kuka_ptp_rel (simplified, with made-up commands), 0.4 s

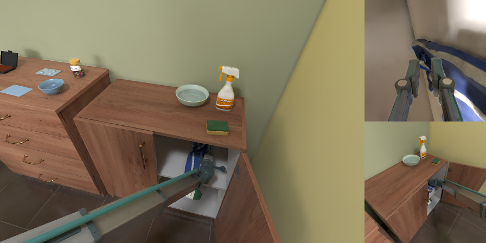R joints 33 62 218 214 95 -30 169, 920 -427 488, 93 0 -37, -37 14 -92, 15. Torso joints 506. Base. Camera 180 -399 1360, 74 14 -65, 22 -98 3

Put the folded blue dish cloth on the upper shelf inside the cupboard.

PTP_REL {A1 0.45, A2 0.74, A3 -4.9, A4 -4.9, A5 -1.23, A6 -0.20, A7 -13.91}
GRIP(18.0)
